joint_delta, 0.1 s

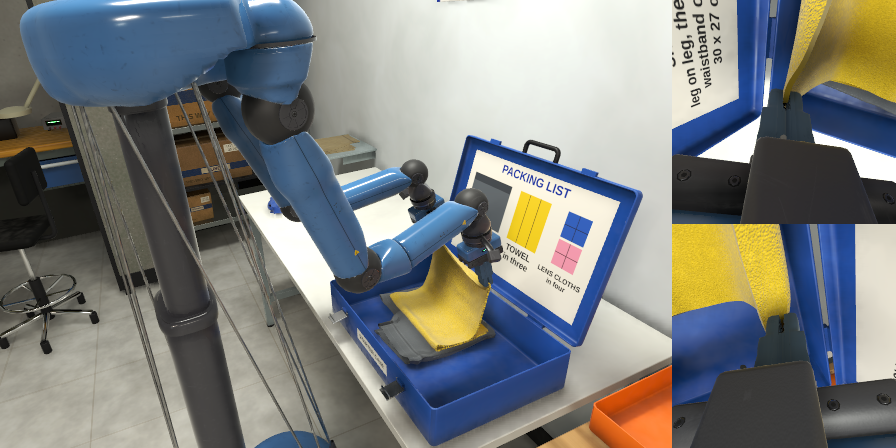R joints -7 15 91 -3 -91 -78, 577 -164 198, 25 -2 -97, 96 -8 25, 3. L joints -19 18 88 -5 -86 -77, 595 62 213, 35 -3 -94, -93 8 -35, 4. Torso joints 842. Base. Camera -133 -923 850, 35 83 -43, 91 -42 -7

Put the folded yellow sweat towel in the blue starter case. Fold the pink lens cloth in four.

R502508482501505498497 L503509481502506499501 B500500500
